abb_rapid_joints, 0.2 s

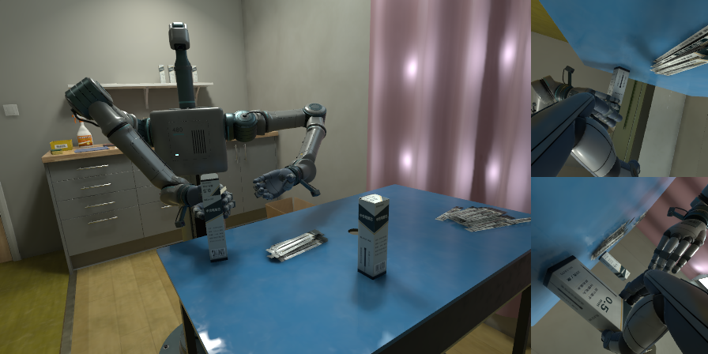R joints 119 9 35 118 -48 81 -143, 553 73 114, 100 4 2, -4 100 -4, 38, tips 16 18 122, 21 71 123, 4 70 123, -12 70 119, -28 69 108. L joints 49 100 101 129 -135 34 -117, 502 237 153, 91 -20 37, 0 88 47, 64, tips 15 -8 122, 21 -87 123, 4 -87 123, -12 -88 120, -27 -88 105. Torso joints 733. Camera 1237 88 357, -96 16 -23, 18 98 -6
T_ROB_R: MoveAbsJ [118.9,8.5,34.6,118.1,-47.5,80.7,-143.0], vmax, fine, tool0;
T_ROB_R: g_MoveTo 37.6;
T_ROB_R: Set_thumb [16.1,17.7,121.9];
T_ROB_R: Set_index [21.1,70.6,122.7];
T_ROB_R: Set_middle [3.9,70.1,123.0];
T_ROB_R: Set_ring [-12.4,69.9,119.4];
T_ROB_R: Set_little [-27.7,68.7,107.7];
T_ROB_L: MoveAbsJ [48.6,100.1,100.9,128.9,-134.7,34.5,-116.7], vmax, fine, tool0;
T_ROB_L: g_MoveTo 63.9;
T_ROB_L: Set_thumb [14.7,-8.4,122.1];
T_ROB_L: Set_index [20.9,-87.4,123.0];
T_ROB_L: Set_middle [3.9,-87.1,123.1];
T_ROB_L: Set_ring [-12.2,-87.9,119.8];
T_ROB_L: Set_little [-27.4,-88.2,104.5];
Set_torso [732.9];

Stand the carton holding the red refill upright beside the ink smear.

T_ROB_R: MoveAbsJ [118.4,8.3,34.5,117.7,-47.8,81.0,-142.9], vmax, fine, tool0;
T_ROB_R: g_MoveTo 22.7;
T_ROB_R: Set_thumb [15.5,26.8,120.3];
T_ROB_R: Set_index [21.2,66.0,122.1];
T_ROB_R: Set_middle [4.1,66.6,122.2];
T_ROB_R: Set_ring [-12.3,68.9,118.8];
T_ROB_R: Set_little [-28.0,68.6,107.7];
T_ROB_L: MoveAbsJ [48.6,100.1,100.9,128.8,-134.7,34.5,-116.7], vmax, fine, tool0;
T_ROB_L: g_MoveTo 64.2;
T_ROB_L: Set_thumb [14.8,-7.5,122.1];
T_ROB_L: Set_index [20.9,-86.5,123.5];
T_ROB_L: Set_middle [3.9,-87.3,123.1];
T_ROB_L: Set_ring [-12.1,-88.1,119.8];
T_ROB_L: Set_little [-27.4,-87.5,105.0];
